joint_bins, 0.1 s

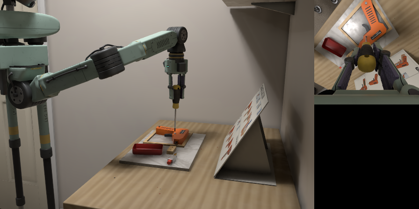R joints -9 109 -81 73 -74 104 -71, 614 434 216, 0 0 -100, 40 92 0, 31. Torso joints 609. Camera 1294 -687 449, -56 80 -21, 82 57 0

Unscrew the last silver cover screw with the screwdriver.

129 130 125 128 131 126 171 1 128
